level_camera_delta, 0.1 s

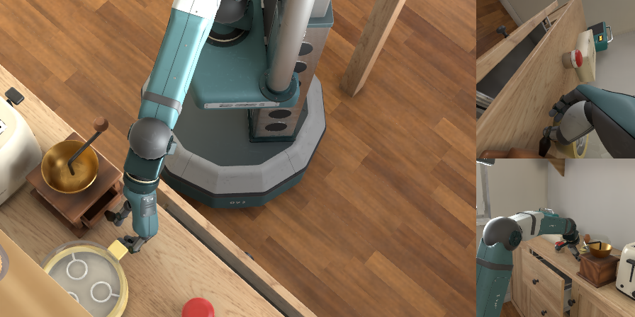R -118 1501 405, -54 84 -9, 39 15 -91, 20, tips 15 29 125, 22 64 125, 5 64 126. Camera 2379, 7 93 35, 100 -7 0

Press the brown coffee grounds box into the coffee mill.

R485501513503494507501t500500500i500500500m500500500
